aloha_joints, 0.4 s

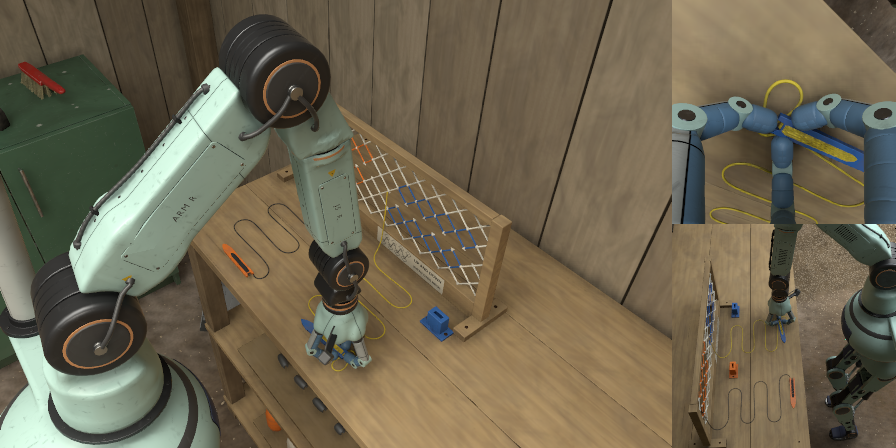R joints 8 37 132 0 6 -105, 340 -57 819, 1 -2 -100, -12 99 -2, 15, tips 0 -15 131, 15 7 131, -15 7 131. Torso joints 308. Base. Camera -51 -576 1742, 44 59 -68, 80 -60 -1
[0.147, 0.640, 2.297, -0.006, 0.100, -1.830, 0.11, 0.000, -0.015, 0.131, 0.015, 0.007, 0.131, -0.015, 0.007, 0.131, 0.308, 0.000, 0.000, 0.000]

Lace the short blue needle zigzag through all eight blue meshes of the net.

[0.148, 0.593, 2.311, -0.004, 0.133, -1.833, 0.00, 0.000, -0.013, 0.130, 0.008, 0.005, 0.129, -0.008, 0.005, 0.128, 0.308, 0.000, 0.000, 0.000]
